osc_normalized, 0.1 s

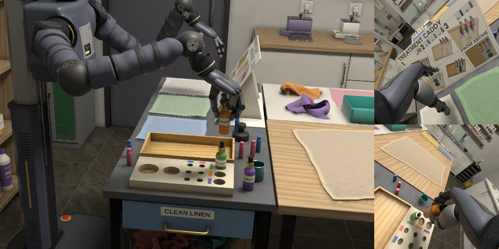R 636 -394 204, 0 0 -100, 100 1 0, 24, tips 15 27 124, 24 66 125, 6 67 125, -10 43 56, -22 41 51. L 531 302 200, 0 0 -100, -100 0 0, 96, tips 15 12 123, 21 -106 124, 4 -106 125, -13 -107 122, -28 -104 102. Base. Camera 656 -1675 689, -9 92 -38, 99 11 4

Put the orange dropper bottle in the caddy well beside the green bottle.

[-0.002, -0.062, -0.049, 0.000, 0.000, 0.000, 0.80, 0.000, 0.000, 0.000, 0.000, 0.000, 0.000, 0.000, 0.000, 0.000, 0.000, 0.000, 0.000, 0.000, 0.000, 0.000, 0.000, 0.000, 0.000, 0.000, 0.000, 0.000, -1.00, 0.000, 0.000, 0.000, 0.000, 0.000, 0.000, 0.000, 0.000, 0.000, 0.000, 0.000, 0.000, 0.000, 0.000, 0.000, 0.000, 0.000, 0.000]
